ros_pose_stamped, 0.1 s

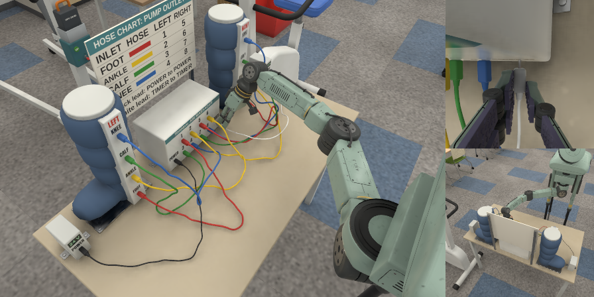R 817 -339 56, 29 33 -90, 1 -94 -34, 13. Base. Camera 323 381 913, 37 -54 -76, -81 -58 2
pose: {position: {x: 0.8168, y: -0.3389, z: 0.0560}, orientation: {x: -0.974, y: 0.020, z: -0.143, w: 0.172}}
gripper: {position: 0.0129}
base: {forward: 0.0000, left: 0.0000, turn_left: 0.000}

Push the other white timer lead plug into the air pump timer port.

pose: {position: {x: 0.8284, y: -0.3379, z: 0.0560}, orientation: {x: -0.974, y: 0.019, z: -0.149, w: 0.171}}
gripper: {position: 0.0060}
base: {forward: 0.0001, left: 0.0000, turn_left: 0.000}
